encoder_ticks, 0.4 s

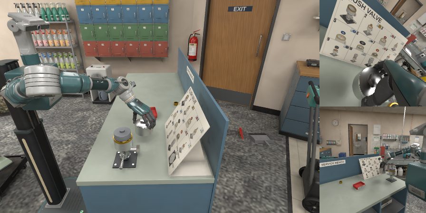R joints 118 36 -125 101 69 -64 90, 614 -137 152, 0 0 -100, 95 -31 0, 86, tips 16 -3 124, 21 98 125, 4 98 125, -13 91 122, -27 91 109. Torso joints 692. Base. Camera 701 -906 648, -1 89 -46, 100 0 -1
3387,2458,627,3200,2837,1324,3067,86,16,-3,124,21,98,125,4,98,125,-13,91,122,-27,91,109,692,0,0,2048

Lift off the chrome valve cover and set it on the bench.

3274,2370,651,3115,2798,1231,3259,72,16,32,123,20,76,127,5,86,125,-13,88,122,-28,93,108,693,0,0,2048
